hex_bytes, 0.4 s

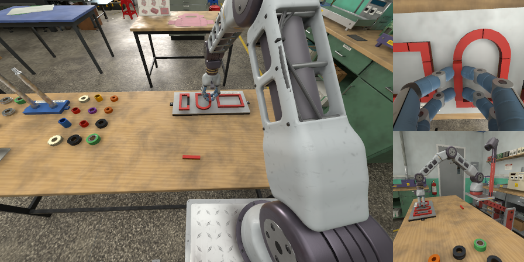R 77 520 641, 1 100 0, -100 1 -2, 8, tips 18 -13 146, 18 11 146, -18 12 146, -18 -12 147. Base. Head 0 53. Camera 566, 0 80 60, 100 0 0

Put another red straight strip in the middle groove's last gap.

7FD80088D800800800FFF80080080080080C801800800800800800800800800800800800
